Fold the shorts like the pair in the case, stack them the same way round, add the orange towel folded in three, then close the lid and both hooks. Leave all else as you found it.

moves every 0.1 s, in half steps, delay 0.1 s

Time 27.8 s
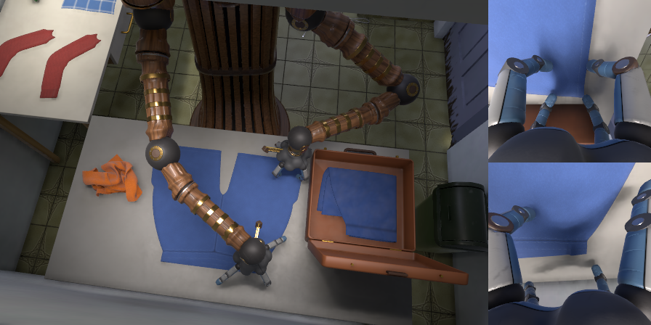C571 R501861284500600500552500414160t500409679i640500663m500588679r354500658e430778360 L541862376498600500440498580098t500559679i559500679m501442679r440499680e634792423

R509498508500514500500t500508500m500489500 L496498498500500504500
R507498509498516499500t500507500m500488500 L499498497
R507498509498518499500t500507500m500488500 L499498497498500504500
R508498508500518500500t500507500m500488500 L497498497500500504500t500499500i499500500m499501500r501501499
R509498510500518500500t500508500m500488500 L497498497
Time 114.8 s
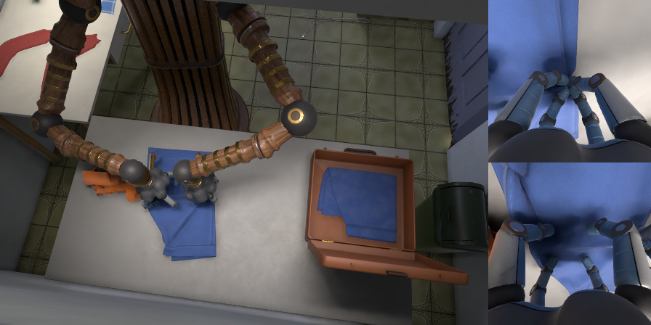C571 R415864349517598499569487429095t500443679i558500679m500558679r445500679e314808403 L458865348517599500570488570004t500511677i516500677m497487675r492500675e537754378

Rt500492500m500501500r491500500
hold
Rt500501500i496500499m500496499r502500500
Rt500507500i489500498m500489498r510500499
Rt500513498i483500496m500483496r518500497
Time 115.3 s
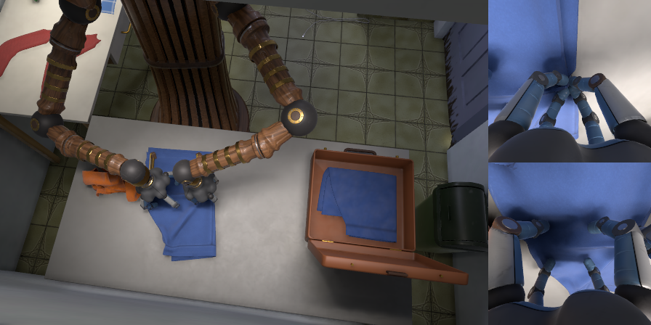C571 R415864349517599500569488429101t500437678i557500679m500558679r440500678e314808402 L458865348517599500570488570004t500511677i516500677m497487675r492500675e537754378

Rt500513498i483500496m500483496r518500497
Ri491500499m500491499r510500499
R499494502t500504501i498500501m500498501r503500501
R499490502m500502502r499500502
R500486500i502500501
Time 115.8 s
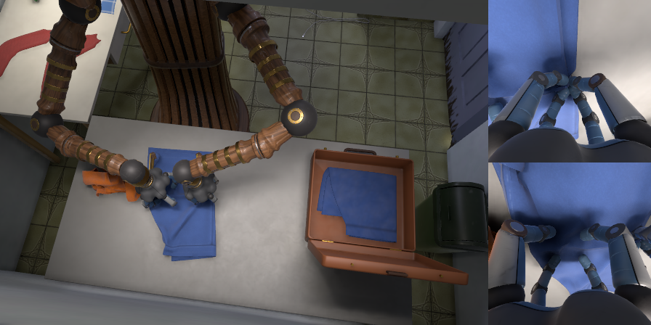C571 R414863349517598500569487429070t500451677i541500676m500542676r457500676e314808403 L458865348517599500570488570004t500511677i516500677m497487675r492500675e537754378

R500486500t500497501i511500502m500510502r491500502
R499484502t500491501i516500502m500515502r486500501
R499484502t500489501i516500502m500515502r485500501
R497482501
R497482503m500504500
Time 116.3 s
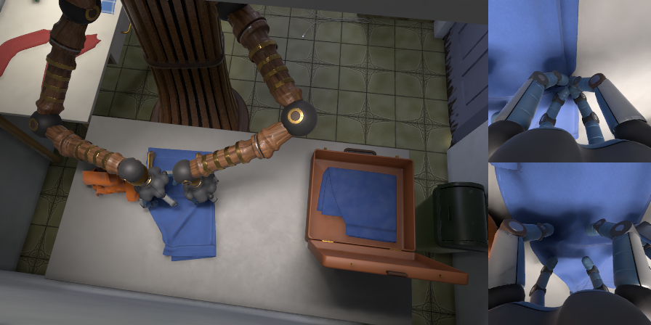C571 R414860349518598499569487429092t500444679i555500679m500555679r445500678e314807402 L458865348517599500570488570004t500511677i516500677m497487675r492500675e537754378

R497484503
R497486503
R495486502e497488492
R495486502
R492486503
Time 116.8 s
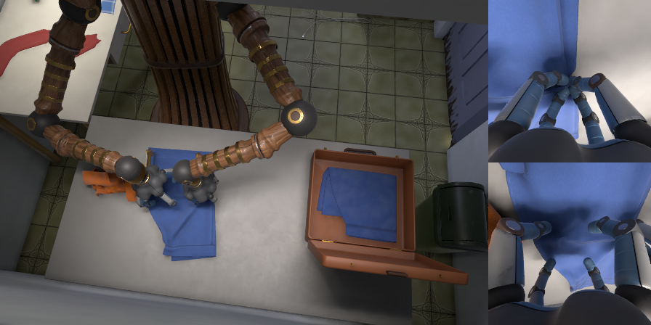C571 R413855349517598499569487429099t500440679i560500679m500559679r440500679e312805401 L458865348517599500570488570004t500511677i516500677m497487675r492500675e537754378

R492488503
R490490502
R490492502
R491492505
R492494503502500501500
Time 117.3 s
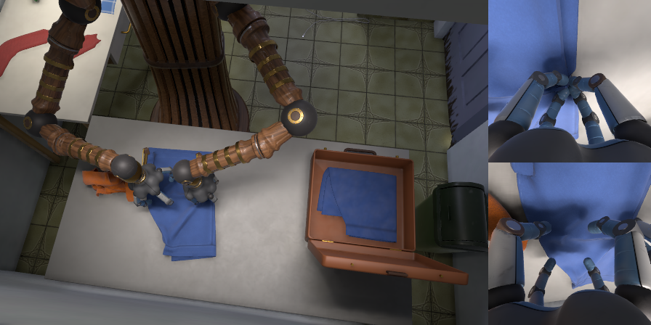C571 R411853349518598499569487429099t500440679i560500679m500559679r440500679e310804402 L458865348517599500570488570004t500511677i516500677m497487675r492500675e537754378

R493496501
R497498503
hold
hold
hold
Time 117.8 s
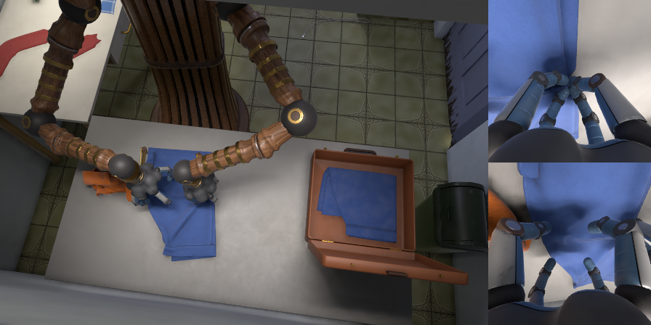C571 R410852350517598500569488429099t500440679i560500679m500559679r440500679e310804402 L458865348517599500570488570004t500511677i516500677m497487675r492500675e537754378

R500498500
L499502502
hold
R501496503 L501500503
L501496503
R502496501 L499494502
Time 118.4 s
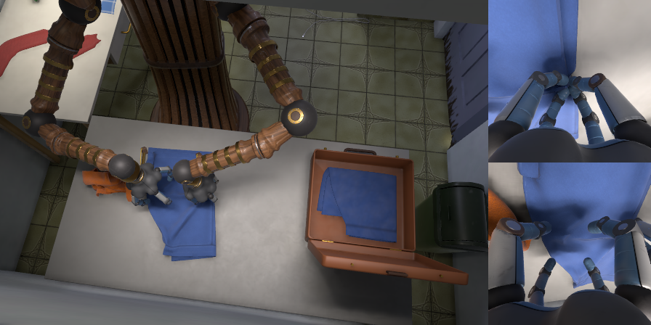C571 R410852350517599500569488429099t500440679i560500679m500559679r440500679e310804402 L458864348517598500570488570004t500511677i516500677m497487675r492500675e537754378

R502496501 L499492502
R500494500 L499490502
R501494503 L499486502
R501494503 L499484502501500503500
R502496501 L501482503
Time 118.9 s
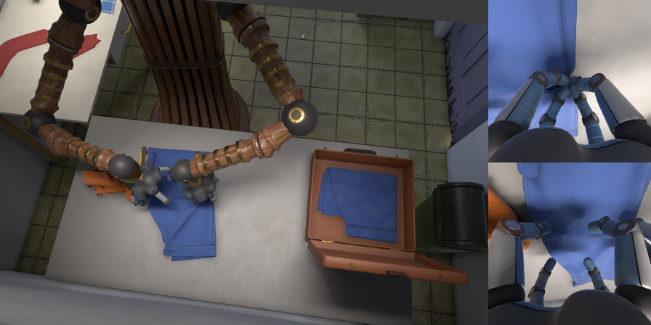C571 R410851350517599500569488429099t500440679i560500679m500559679r440500679e310803401 L458861348517599500570488570004t500511677i516500677m497487675r492500675e538753378

R502494501 L502480501499500502500
R502494501 L502478501498500504500
R502494501 L501476503500500504500
R502494501 L501474503
R501494503498500499500 L499472502501500503500e506486502
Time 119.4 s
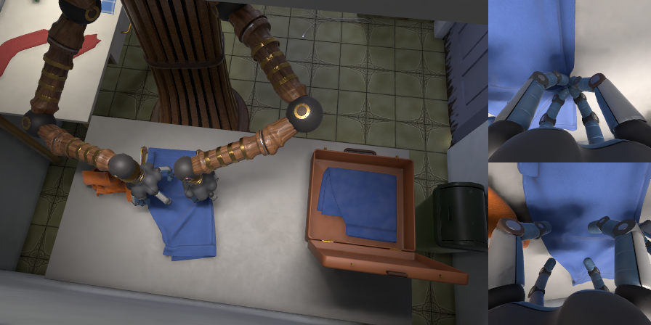C571 R410849349517599500569488429099t500440679i560500679m500559679r440500679e310803400 L458855348514599500571490570004t500511677i516500677m497487675r492500675e541750380

R501496503 L499470502500500504500e507484503
R502496501 L499470502500500504500e507486503
R502494501 L502468501e507488503
R502492501 L502466501501500503500e507484503
Re502494494 L501468503500500504500
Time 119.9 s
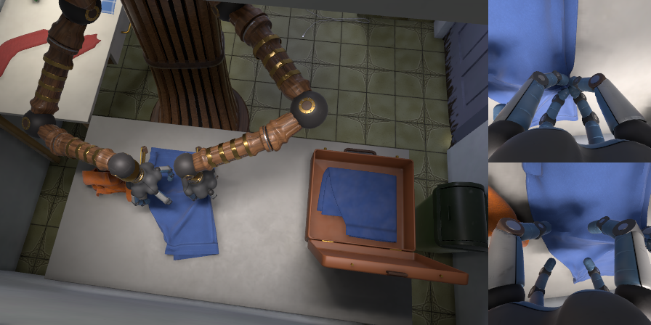C571 R411848349517598499569487429099t500440679i560500679m500559679r440500679e310802400 L458848348511599500571492570004t500511677i516500677m497487675r492500675e543746381

R501496503 L499468502
R502494501 L499470502501500503500
L501474503
R500496500 L502474501499500502500
R499496502 L499476502499500502500
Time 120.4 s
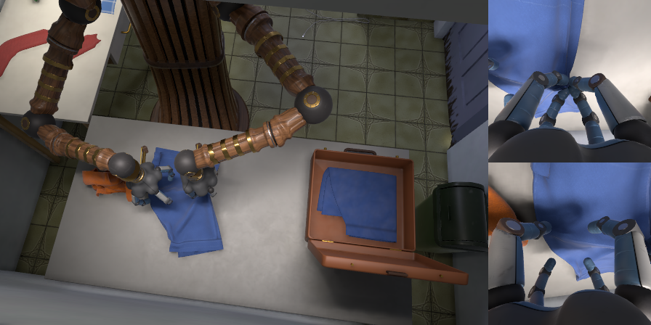C571 R411848349518598500569487429099t500440679i560500679m500559679r440500679e310802399 L458840348508600500571494570004t500511677i516500677m497487675r492500675e546741382

L499478502
R499496502 L499482502
L499490502
hold
R501500503 L501498503499500502500
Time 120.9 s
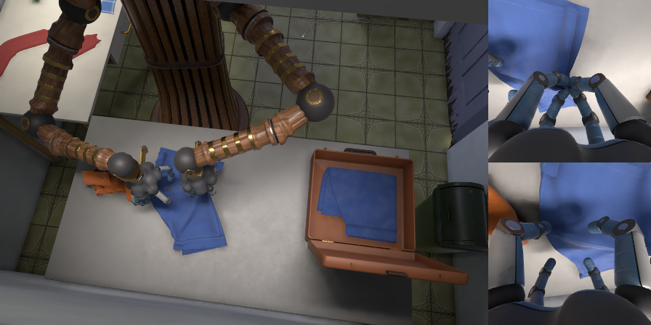C571 R411847349518598500569487429099t500440679i560500679m500559679r440500679e310801399 L458837348508600500571494570004t500511677i516500677m497487675r492500675e547739383

hold
hold
L499498502
R502498501t500495500i505500500m500505500r495500500
R507498503499500497500t500489500i511500500m500511500r489500500
R514500504500500496500t500486500i514500500m500514500r486500500
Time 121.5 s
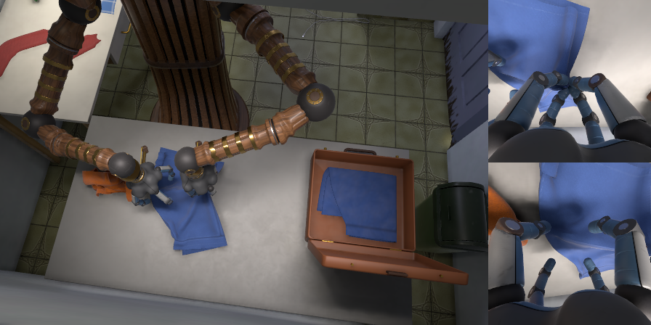C571 R412847349518598499569487429105t500437679i562500679m500562679r438500679e311801399 L458837348507600500572495570004t500511677i516500677m497487675r492500675e547740383

R516500503501500494500
R521500502499500491500
R523502503500500489500
R523502503500500489500
R523502503498500488500
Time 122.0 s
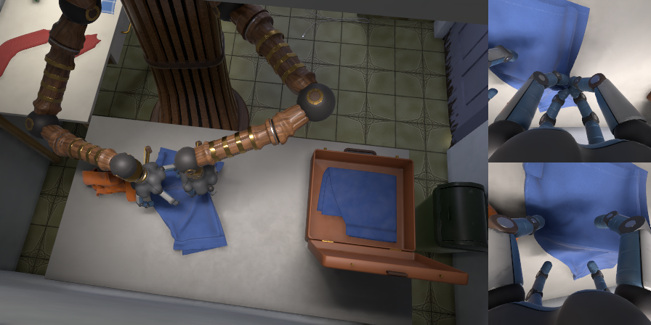C571 R418848349526597500568482429129t500425679i574500679m500574679r426500679e313805401 L458837348507600500572495570004t500511677i516500677m497487675r492500675e547740383

R523504503499502487500
R521506502499502487500
R517508501499500487500
R514510502499500491500
R513512501501500494500
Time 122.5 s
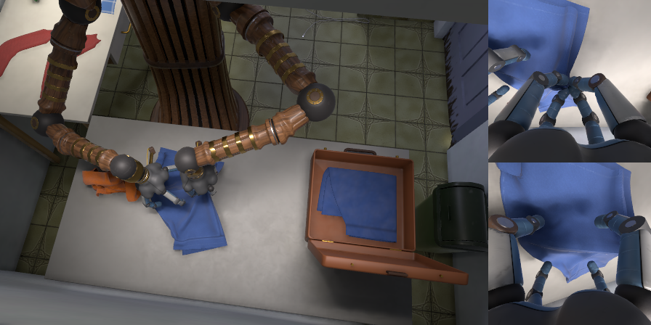C571 R424850349536593499565474428129t500425679i574500679m500574679r426500679e314811405 L458837348507600500572495570004t500511677i516500677m497487675r492500675e547740383

R510516502
R508518501
R508518501
R506518502e503500497
R504518502e503500499
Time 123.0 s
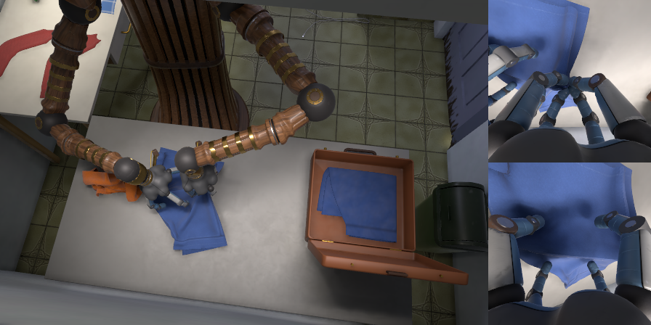C571 R426855349538593500564474428129t500425679i574500679m500574679r426500679e315813406 L458837348507600500572495570004t500511677i516500677m497487675r492500675e547740383

R502516501
R501512503
R499508502
R499504502
hold
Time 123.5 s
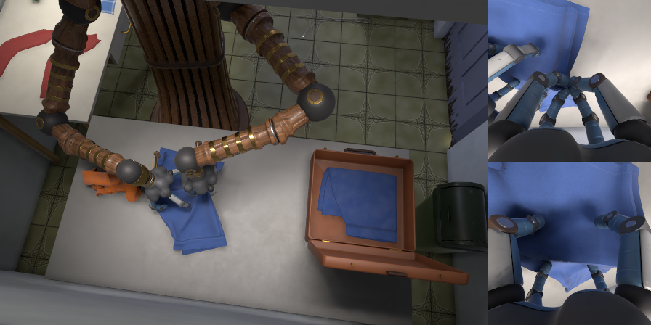C571 R427858349538593500564474428129t500425679i574500679m500574679r426500679e316814407 L458837348507600500572495570004t500511677i516500677m497487675r492500675e547740383

hold
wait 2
R501502503
R501504503
R501504503
R502504501
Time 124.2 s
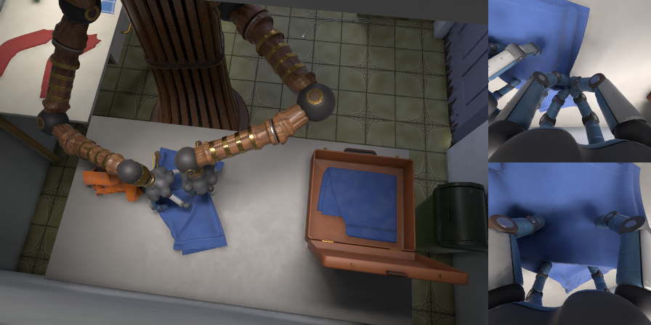C571 R427859349538593500564474428129t500425679i574500679m500574679r426500679e316814407 L458837348507600500572495570004t500511677i516500677m497487675r492500675e547740383

R504506502
R504506502
R501506503
R501506503
Rr499499501
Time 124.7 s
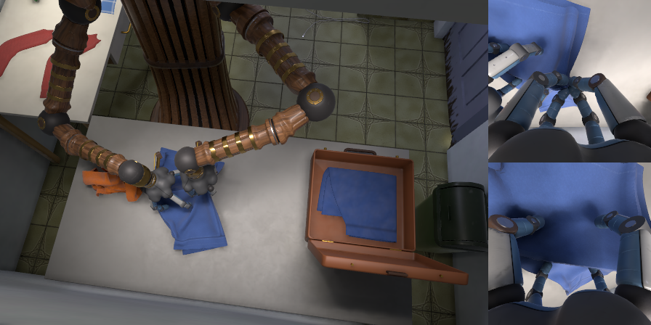C571 R427861349537593500564474428128t500426679i574500679m500574679r426501678e317814407 L458837348507600500572495570004t500511677i516500677m497487675r492500675e547740383

Rt500502500i498500500m500498500r502499500
R499506502t500506500i492500500m500492500r509499500
R497506501t500513499i482500498m500481498r519499498
R497506501t500522497i470500494m500470494r530499495
R497504503t500522496i471500493m500471493r529500494
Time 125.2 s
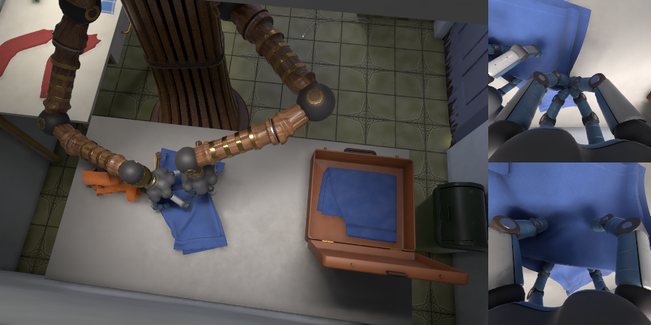C571 R427861349537593500565474428105t500435678i561500678m500561678r440500677e317814407 L458837348507600500572495570004t500511677i516500677m497487675r492500675e547740383

R497502503t500515498i483500497m500483497r517500497
R497502503t500506500i495500500m500495500r505500500
R495502502t500495502i509500503m499508503r491500503
Rt500491503i514500505m500514505r485500505
R496500500t500486503i519500504m500519504r480500504
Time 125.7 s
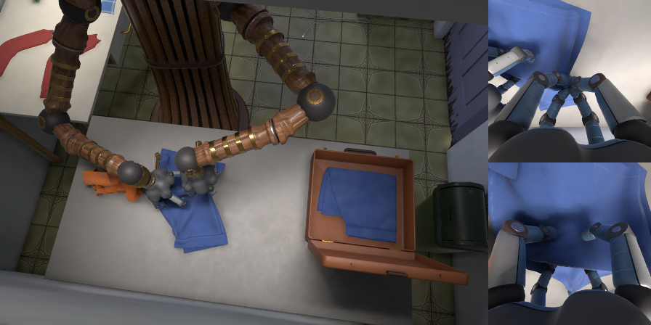C571 R426862349538593500564474428078t500450677i548500676m500547676r453500676e316815409 L458837348507600500571495570004t500511677i516500677m497487675r492500675e547739383

R496500500t500492502i510500502m500510502r490500502
R495502502t500492502i505500501m500505501r492500502
R495506502t500496501i500500501m500500501r497499501
R493506501t500501500i494500499m500494499r504499500
R493508501t500507499i486500497m500486497r512499498
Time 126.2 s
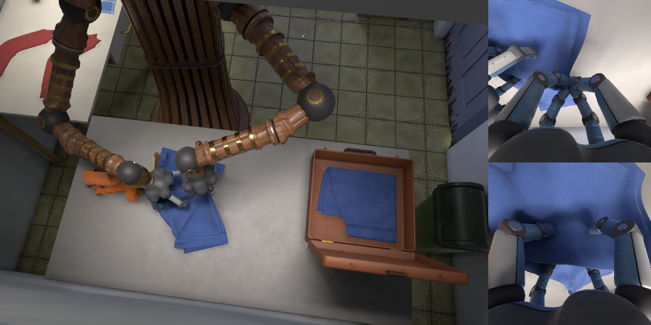C571 R425862349537593500564474428090t500447678i557500679m500556679r447502678e316815409 L458837348507600500572495570004t500511677i516500677m497487675r492500675e547740383

R495508502t500514497i477500494m500477494r521498495
R496506500t500520494i471500490m500471490r528498490
R497504501t500515496i480500493m500480493r520499493
R497502501t500508500i492500499m500492499r509500499
R497502503t500500503i503500504m500503504r497500504
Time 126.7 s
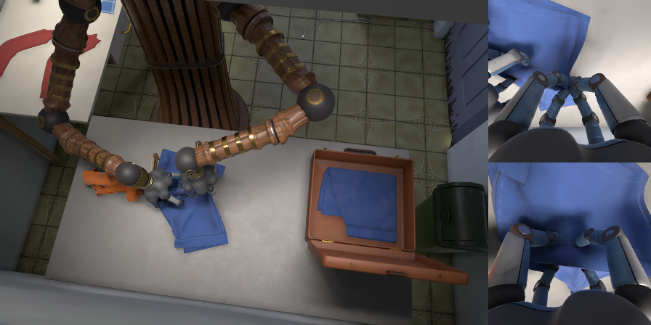C571 R424864349537593500564474428038t500468673i526500670m500526670r476500670e315816410 L458837348507600500572495570004t500511677i516500677m497487675r492500675e547740383

R497504503t500498502i505500504m500505504r494500504
R497506501t500494503i509500504m500508504r490500504
R497506501t500491504i511500505m500511505r487500505
R495506502t500489505i510500505m500511505r487499506
R495508502t500488505m500507503r488499505
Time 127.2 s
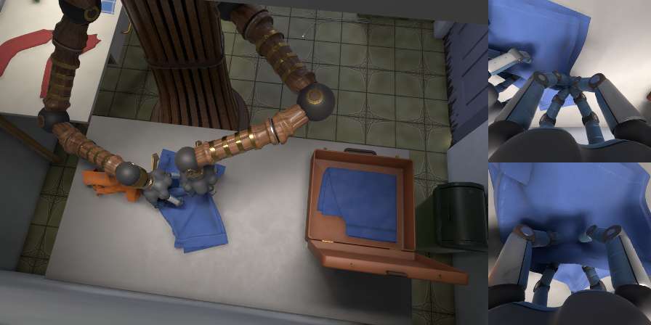C571 R424864349538593500564474428052t500467675i539500678m500539678r467502676e315816411 L458837348507600500572495570004t500511677i516500677m498487675r492500675e547740383

Rt500486505i503500501r487498505
Rt500485506r486497505
Rt500483506r485496505
Rt500483506r484496505
Rt500489505i498500500m500498500r491497504
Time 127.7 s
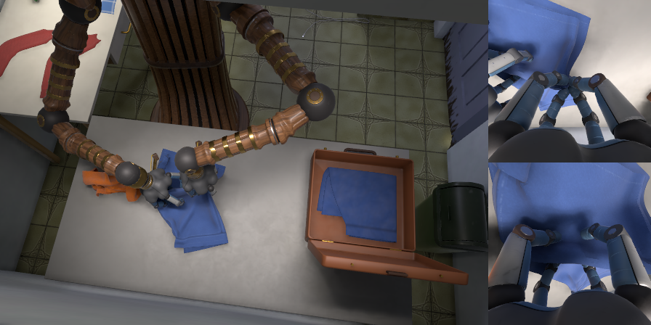C571 R424864349538593500564474428058t500464676i542500679m500542679r463502677e315816410 L458837348507600500572495570004t500511677i516500677m498487675r492500675e547740383

R495512502t500496502i495500498m500495498r499498501
R492510503t500501500i490500496m500490496r506498498
R490510502t500507498i483500493m500482493r514498495
R491508501t500511496i478500490m500477490r520497491
Rt500514494i475500488m500475488r523498488
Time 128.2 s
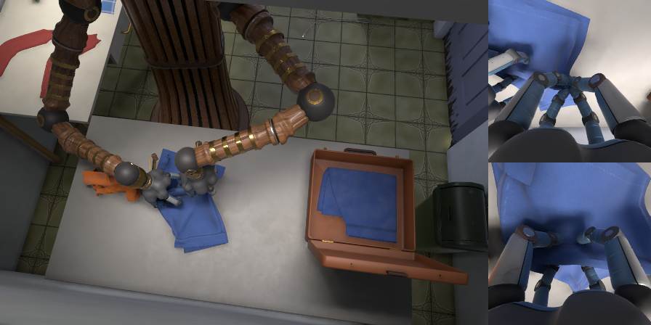C571 R422865349537593500564474428036t500472674i528500674m500528674r474502674e314816411 L458837348507600500572495570004t500511677i516500677m498487675r492500675e547740383

R497504503t500512495m500481491r518499491
R497504503t500509497i487500495
R495504502t500508497r511499495
R495506502t500508497i486502494m501487494r512498495
R495506502t500509496i486502493m500486493r513497494
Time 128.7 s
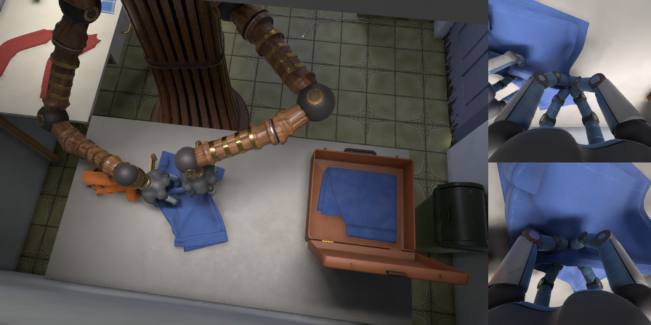C571 R422866349538593500564473428014t500482671i516498670m500516670r486503669e314817412 L458837348507600500572495570004t500511677i516500677m498487675r492500675e547740383

R493506501t500509496i484502492m500485492r514497493
Rt500510496i483502491m501484491r514496492
R494506499i483502490m502484491r515496491
R494508499t500510495i483503490
R491508501i482503489m501483490r516495491
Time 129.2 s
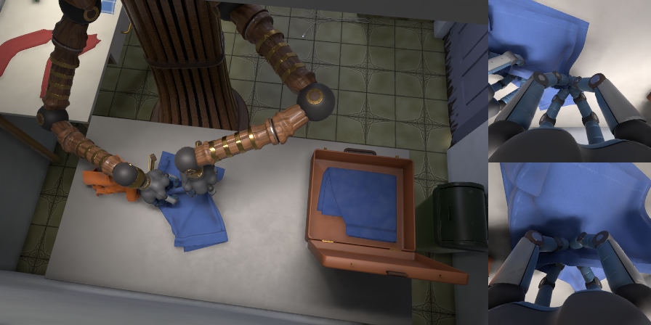C571 R421866349538593500564473428010t500485672i515497672m499514671r488505670e313817413 L458837348507600500572495570004t500511677i516500677m498487675r493500675e547740383

R491508501t500510495
R491508501m501482490
R491508501i482503489m501481489r517494490
R491510501t500510495i481503489
R489510500t500510494i481503488
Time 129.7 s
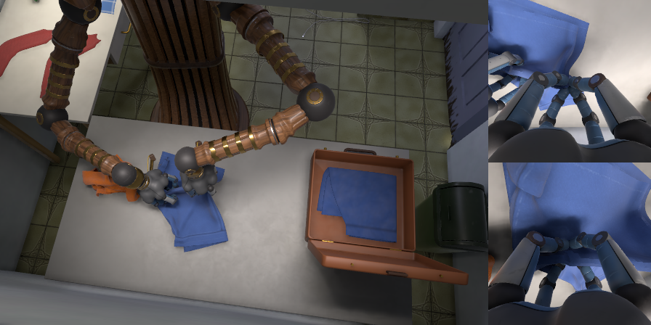C571 R420866349538592500564473428009t500486672i515497672m500515672r488506671e313817413 L458837348507600500572495570004t500510677i516499677m498487675r493500675e547740383

R489510500t500510494m500480487r518494489
R489510500t500510494i480503487
R489510500
R488510502
R489510500m500479487
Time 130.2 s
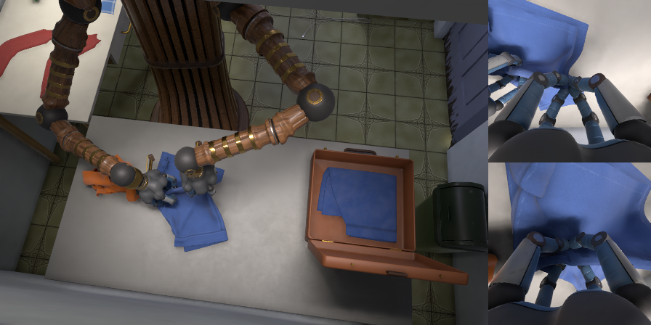C571 R419866349538592500564473428008t500487672i514496672m501515672r489507671e312817414 L457837348507600500572495570004t500510677i516499677m498487675r493500675e547740383

hold
R491508501
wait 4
R491506501
R491504501 L502494501
R491500501t500510494
R491498501 L500494500
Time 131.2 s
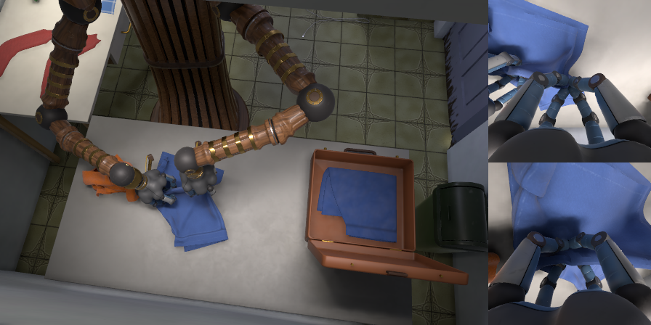C571 R418866349538592500564473428009t500486672i514496672m501515672r489507671e312817414 L457837348507600500572495570004t500510677i516499677m498487675r493500675e547740383

R490494502r518493489
R490490502 L501494503
R491488501m499479487 L501492503
R491486501t500511493 L499492502
R490482502499500502500i480505487
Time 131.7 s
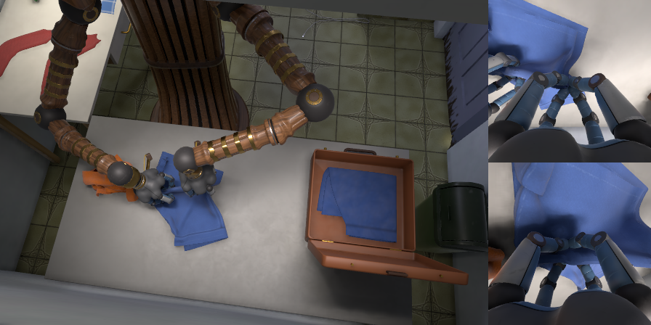C571 R417863349538593500564473428008t500486673i513495672m501514673r489507672e311816414 L456836348507600500572495570004t500510677i516499677m498487675r493500675e547739383

R490478502t500512493m499479487r519493488 L502492501
R492472503500500504500 L501490503
R493466501 L501488503
R491460501499498506500i480505487m500478486r520494487 L501482503501500498500
R490456502499498506500 L501478503
